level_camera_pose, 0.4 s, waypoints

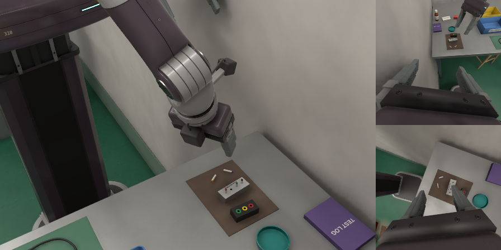R 29 519 557, 20 91 35, 88 -1 -47, 64. L 3 412 859, 42 63 -66, -90 22 -37, 94. Camera 1470, -2 65 76, 100 3 0
R507630389520591535588499453064 L501603465542563434410522463094

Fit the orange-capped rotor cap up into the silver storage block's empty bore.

R512644398520590538589499454064 L501603465542562434410522463094
